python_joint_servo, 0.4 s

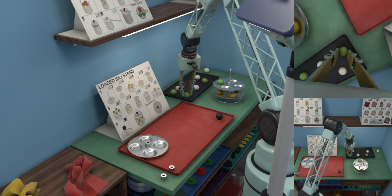R joints 34 37 105 -2 33 9, 677 -444 859, 8 -7 -99, 66 75 0, 39. Torso joints 14. Camera -175 1226 1715, 51 -74 -43, -83 -56 -2
arm.servo_j([0.595, 0.638, 1.834, -0.026, 0.567, 0.153])
arm.gripper.move(0.039)
torso.move(0.014)

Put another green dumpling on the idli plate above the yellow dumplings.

arm.gripper.move(0.036)
